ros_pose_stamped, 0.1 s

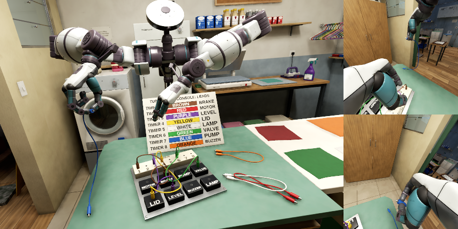R 828 -344 339, 16 16 -97, 70 -72 0, 0, tips 23 43 133, 27 69 136, 9 55 79. L 672 -114 248, -23 -44 -87, -88 48 -1, 17, tips 21 -32 153, 23 -84 155, 9 -54 93. Base. Camera 1442 -127 536, -93 8 -35, 11 99 -7
right_pose: {position: {x: 0.8282, y: -0.3444, z: 0.3393}, orientation: {x: -0.920, y: -0.375, z: -0.106, w: 0.044}}
right_gripper: {position: 0.0000}
right_thumb: {thumb_x: 0.0234, thumb_y: 0.0429, thumb_z: 0.1334}
right_index: {index_x: 0.0272, index_y: 0.0691, index_z: 0.1358}
right_middle: {middle_x: 0.0086, middle_y: 0.0553, middle_z: 0.0787}
left_pose: {position: {x: 0.6716, y: -0.1141, z: 0.2480}, orientation: {x: 0.490, y: -0.834, z: 0.135, w: 0.215}}
left_gripper: {position: 0.0169}
left_thumb: {thumb_x: 0.0215, thumb_y: -0.0319, thumb_z: 0.1533}
left_index: {index_x: 0.0230, index_y: -0.0841, index_z: 0.1549}
left_middle: {middle_x: 0.0089, middle_y: -0.0542, middle_z: 0.0925}
base: {forward: 0.0000, left: 0.0000, turn_left: 0.000}

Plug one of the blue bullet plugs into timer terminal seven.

right_pose: {position: {x: 0.8151, y: -0.3432, z: 0.3966}, orientation: {x: -0.881, y: -0.451, z: -0.125, w: 0.071}}
right_gripper: {position: 0.0005}
right_thumb: {thumb_x: 0.0249, thumb_y: 0.0503, thumb_z: 0.1304}
right_index: {index_x: 0.0284, index_y: 0.0622, index_z: 0.1325}
right_middle: {middle_x: 0.0086, middle_y: 0.0554, middle_z: 0.0787}
left_pose: {position: {x: 0.6714, y: -0.1140, z: 0.2470}, orientation: {x: 0.491, y: -0.833, z: 0.135, w: 0.216}}
left_gripper: {position: 0.0170}
left_thumb: {thumb_x: 0.0216, thumb_y: -0.0319, thumb_z: 0.1533}
left_index: {index_x: 0.0229, index_y: -0.0843, index_z: 0.1549}
left_middle: {middle_x: 0.0089, middle_y: -0.0542, middle_z: 0.0926}
base: {forward: 0.0001, left: 0.0000, turn_left: 0.000}
